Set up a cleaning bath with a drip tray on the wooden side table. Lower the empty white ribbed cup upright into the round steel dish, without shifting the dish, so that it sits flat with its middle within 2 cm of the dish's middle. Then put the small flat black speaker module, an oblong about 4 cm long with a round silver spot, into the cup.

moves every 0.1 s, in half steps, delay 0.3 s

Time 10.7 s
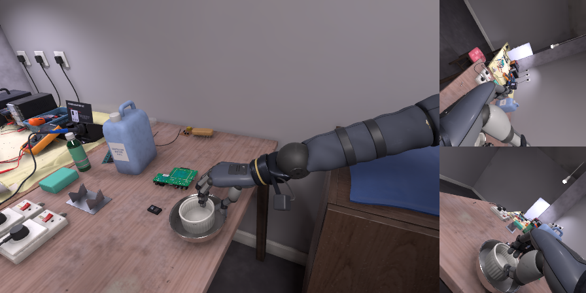C531 R488597351456589511412455514020t515529624i521565625m504564625r487565621l472567609e602532330 L457509269513483598593469482096t515512623i521394624m504394625r487393622l472396602e523546166

hold
Rt500498501i500503501
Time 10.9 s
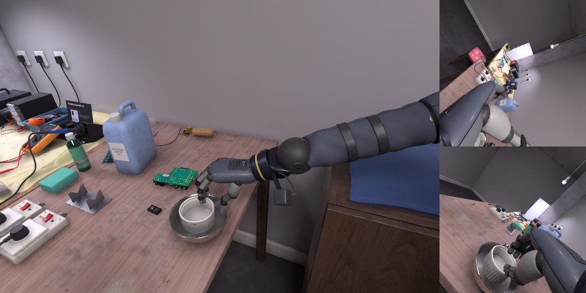C531 R488595351457589511412455514020t515529624i521565625m504564625r487565621l472567609e603532330 L457509269513483598593469482096t515512623i521394624m504394625r487393622l472396602e523546166

Rt499489502i498514502m500492494r501494497l501499499
Rt499475502i496527501m501479474r502479482l504486493
Rt500469500i495531499m502480458r502475464l507474477
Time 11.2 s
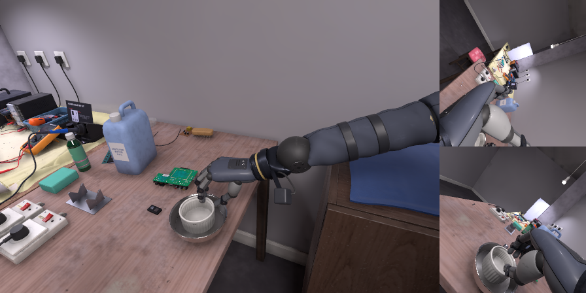C531 R488595351457589511412455514020t515529624i521565625m504564625r487565621l472567609e603532330 L457509269513483598593469482096t515512623i521394624m504394625r487393622l472396602e523546166

Rt501471497i496525496m502491462r501483456l506475461
Ri498514496m501501479r500496469l503488463
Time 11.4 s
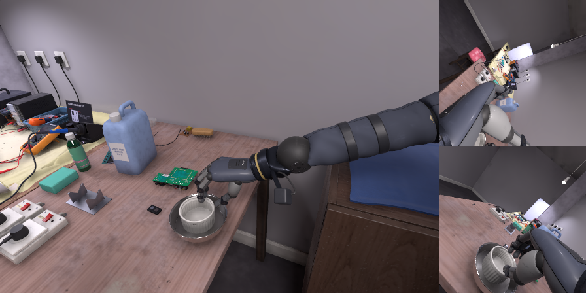C531 R488595351457589511412455514025t515526625i521570627m504562623r488563621l472566609e603532330 L457509269513483598593469482096t515512623i521394624m504394625r487393622l472396602e523547166

Rm500501492r500501486
Rt500497499m500500497r500501496l500502491
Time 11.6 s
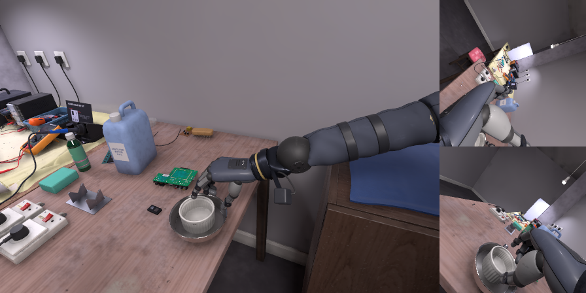C531 R488595351456589511412455514047t514506627i518592627m505543597r489543601l477550599e603532330 L457509269513483598593469482096t515512623i521394624m504394625r487393622l472396602e523547166

Rt499500500i499500500r501501496l500501496
R489486502502496499500t500509501i500492500l500501497
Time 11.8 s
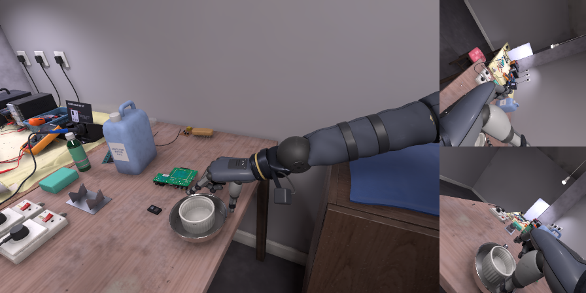C531 R488595351456589511412455514066t515491624i516601625m506544578r490538573l479537570e603532330 L457509269513483598593469482096t515512623i521394624m504394625r487393622l472396602e523547166

R475466508507490496500t500515501i500489500
R461444515512482493500t500513499i500490496
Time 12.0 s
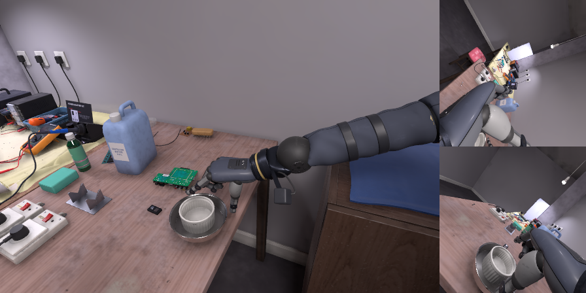C531 R488595351456589511412455514069t515489623i516602625m506544575r490539570l479538562e603532330 L457509269513483598593469482096t515512623i521394624m504394625r487393622l472396602e523547166

R450430519514476491500t500510494i500489487
R452430521516476492500t500511487i500488483
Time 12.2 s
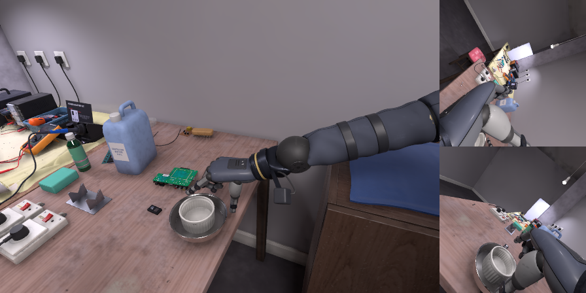C531 R487594351457589511411455512065t515491624i515598626m506544575r490540567l479539560e602531331 L457509269513483598593469482096t515512623i521394624m504394625r487393622l472396602e523547166

R462442520514478491500t501511484i501490487e446410553
R468448513513480491500t501511488i501491494
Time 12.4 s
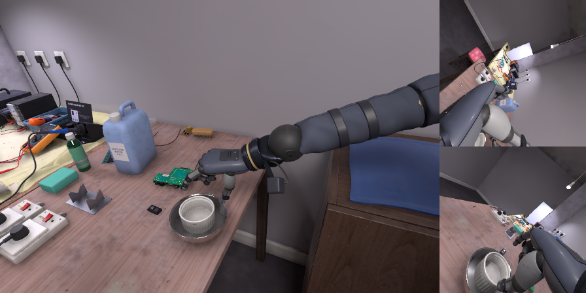C531 R483588352458590512410457505049t515502624i515590625m506544575r490540566l479539560e598525337 L457509269513483598593469482096t515512623i521394624m504394625r487393622l472396602e523547166

R471454509512482495500t500505494i500497499
R479464511510488494500i500497500e458432521
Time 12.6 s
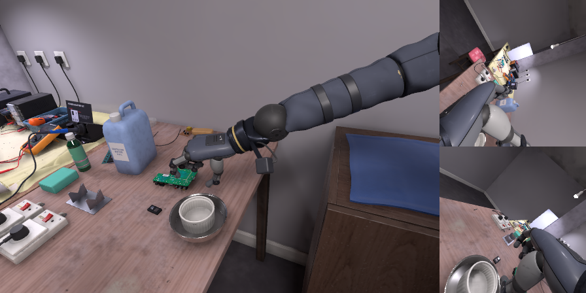C531 R477580355460590514409460493038t515509618i516580613m506544575r490540566l479539560e592514345 L457509269513483598593469482096t515512623i521394624m504394625r487393622l472396602e523547166

R483472512508490494500t500501500i500499500e485480504
R483474504507488496500t500504500i500496499m500500498r500500498l500500499e493504496
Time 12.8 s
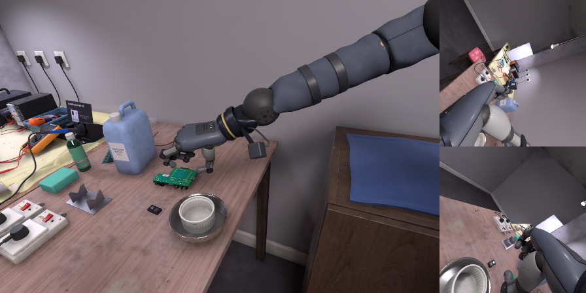C531 R474574356461591516408464484028t516516608i516575608m506544575r490540566l479539560e586505350 L457509269513483598593469482096t515512623i521394624m504394625r487393622l472396602e523546166

R480470505507486496500i500499500m500500499r499500500l500499500e491504496
R471458509512482493500t500503499i500496499r500500499l500500499
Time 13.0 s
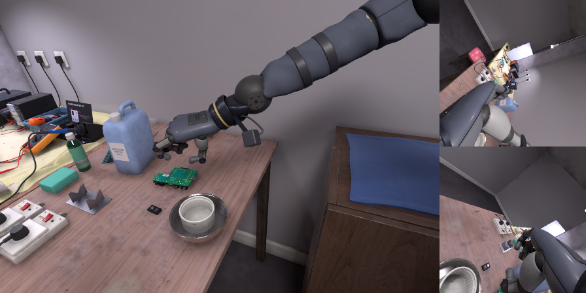C531 R471570358462591518408466479025t516519606i516573608m506544575r490540566l479539560e581497352 L457509269513483598593469482096t515512623i521394624m504394625r487393622l472396602e523546166

R460442513516476492500t501500500i500501501m500500501r500500501l500500501
R453430517519472490500
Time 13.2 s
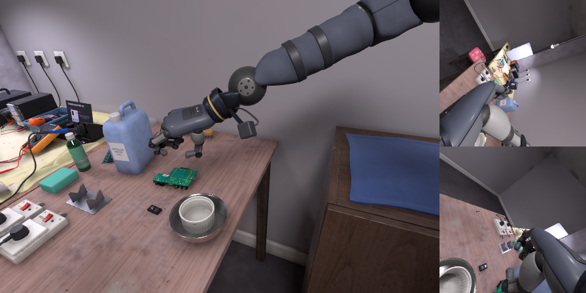C531 R469567359463591519409468474023t516520607i517571607m506544574r490540566l479539559e580497352 L457509269513483598593469482096t515512623i521394624m504394625r487393622l472396602e523547166

R450430519519470488500
R450428519519472490500i500501500
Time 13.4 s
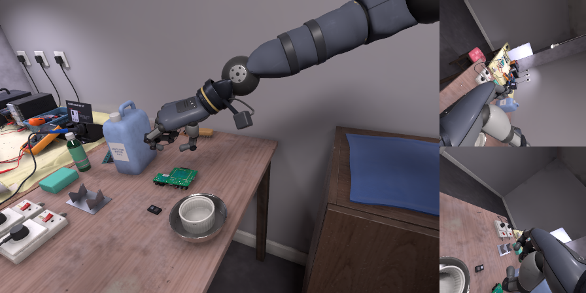C531 R467563360464591520410472467019t516522606i517570607m506544573r490540566l479539559e578497352 L457509269513483598593469482096t515512623i521394624m504394625r487393622l472396602e523547166

R450428519519474490500
R454432520518476492500
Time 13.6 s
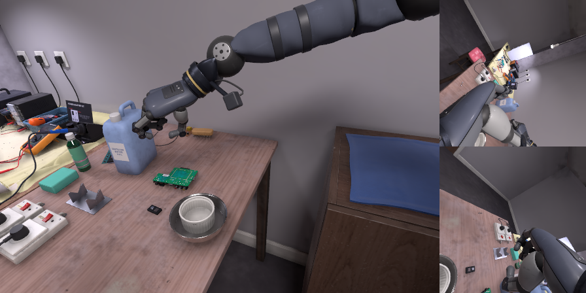C531 R461556362465591523413478456020t517522606i517571608m506544574r490540566l478539560e573495351 L457509269513483598593469482096t515512623i521394624m504394625r487393622l472396602e523547166

R457438516516480494500
R468452513512484495500
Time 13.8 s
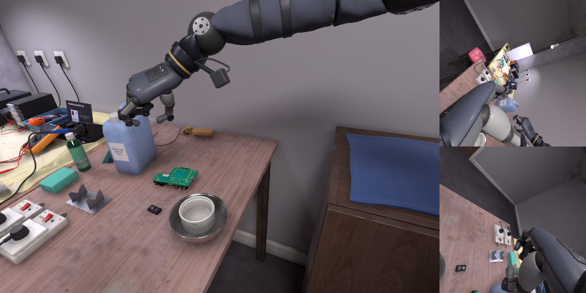C531 R456548364466591526418485445021t517522606i517571608m506544574r490540566l478539560e566493349 L457509269513483598593469482096t515512623i521394624m504394625r487393622l472396602e523547166

R477464509507490496500
R488480507505496497500
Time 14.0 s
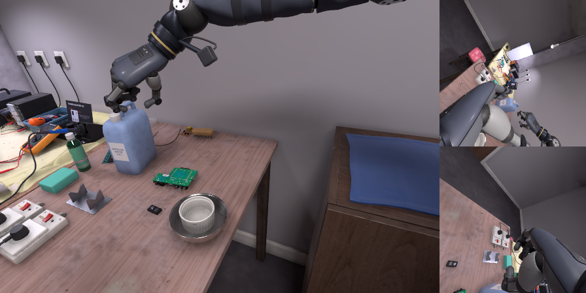C531 R451540367466590529423491436021t517522606i517572608m506544574r490540566l478539560e558489346 L457509269513483598593469482096t515512623i521394624m504394625r487393622l472396602e523547166

R495492503502498499500
hold
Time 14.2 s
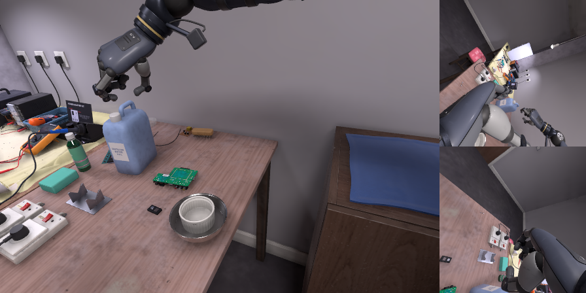C531 R447535368466589530428496431021t517522606i517572608m506544574r490540566l478539560e551485342 L457509269513483598593469482096t515512623i521394624m504394625r487393622l472396602e523547166

hold
hold
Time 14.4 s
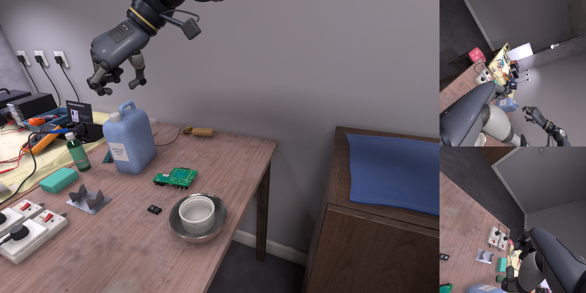C531 R445532369467589531429498430021t517522606i517572608m506544574r490540566l478539560e547483340 L457509269513483598593469482096t515512623i521394624m504394625r487393622l472396602e523547166

R500502500 L500502498
R500510500e500504500 L500508498e500508498
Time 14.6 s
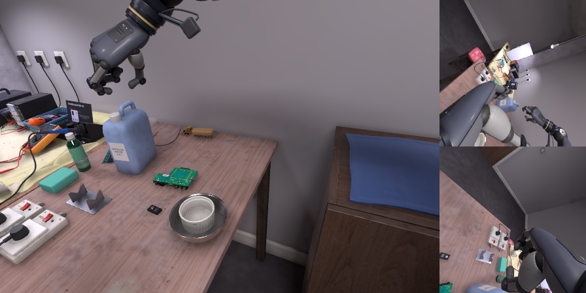C531 R445532369467589531429498429021t517522606i517572608m506544574r490540566l478539560e546483339 L457509269513483598593469482096t515512623i521394624m504394625r487393622l472396602e523547166

R500518500e500514502 L500518500e500518500
R500526500e501524502 L500526500e500528502
R500532500e502532500 L500532500e500534502
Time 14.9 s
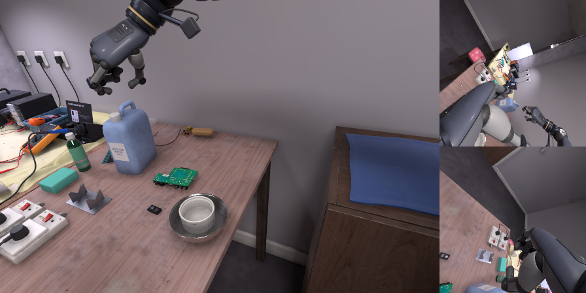C531 R445532369467589531429499429021t517522606i517572608m506544574r490540566l478539560e546483339 L457509269513483598593469482096t515512623i521394624m504394625r487393622l472396602e523547165

R500538500e500540500 L500538500e500538500
R500546500e499544498 L500546500e500540498
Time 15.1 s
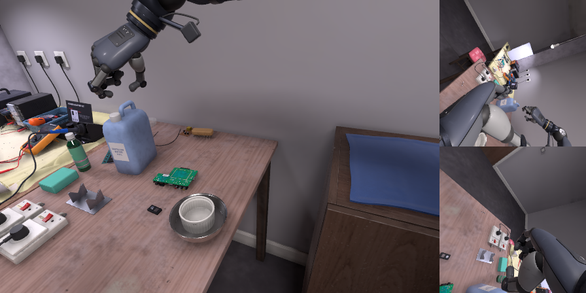C531 R445534369467589531429499429021t517522606i517572608m506544574r490540566l478539560e546484339 L457511268513483598593469482096t515512623i521394624m504394625r487393622l472396602e523549165

R500554500e499548498 L500552500e503542495
R500550500e499546498 L500550500e503542497
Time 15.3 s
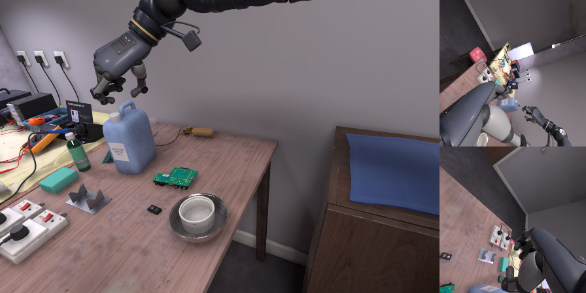C531 R445538369467589531429499429021t517522606i517572608m506544574r490540566l478539560e546488339 L457514269513483598593469482096t515512623i521394624m504394625r487393622l472396602e523552165

R500542500e500542500 L500544500e500540500
R500538500e500540500 L500540500e500540500
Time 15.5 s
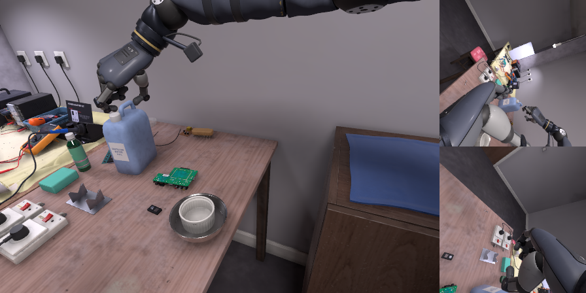C531 R445543369467589531429498429021t517522606i517572608m506544574r490540566l478539560e546493339 L457519269513483598593469482096t515512623i521394624m504394625r487393622l472396602e523557165

R500538500e500540500 L500538500e500540500
R500538498e502538500 L500536500e500540500
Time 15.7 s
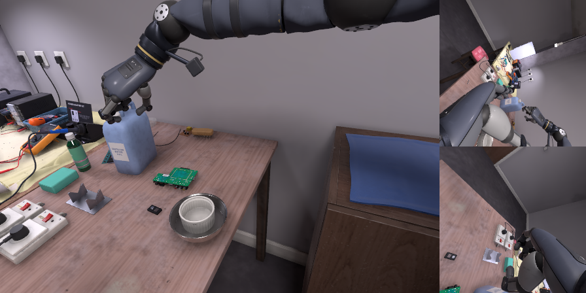C531 R445549369467589531429499429021t517522606i517572608m506544574r490540566l478539560e546498339 L457525269513483598593469482096t515512623i521394624m504394625r487393622l472396602e524561165

R500538498e502538500 L500538500e500540500
R500538500e500540500 L500540500e500540500
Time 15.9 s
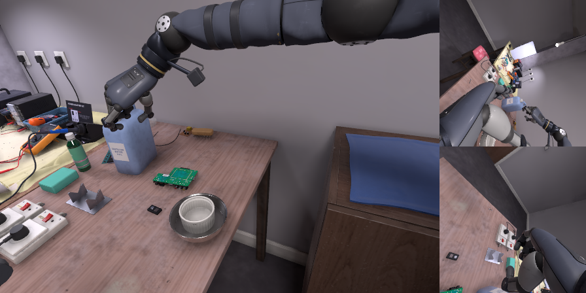C531 R445553369467589531429499429021t517522606i517572608m506544574r490540566l478539560e546502339 L457530269513483598593469482096t515512623i521394624m504394625r487393622l472396602e524566165

R500542502e500542500 L500542500e500540498
R500540500e500540500 L500540498e500540500
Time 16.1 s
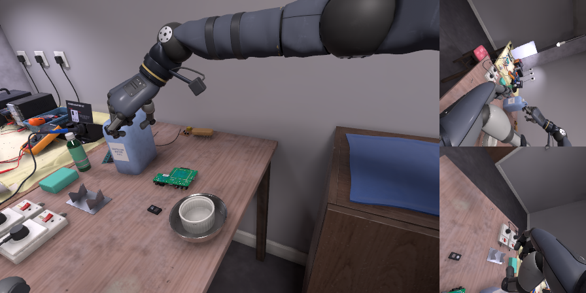C531 R445558369467589531429499429021t517522606i517572608m506544574r490540566l478539560e546507339 L457534269513483598593469482096t515512623i521394624m504394625r487393622l472396602e524570165

R500538500e500540500 L500538498e500540500
R500536500e502538500 L502538500e500540502
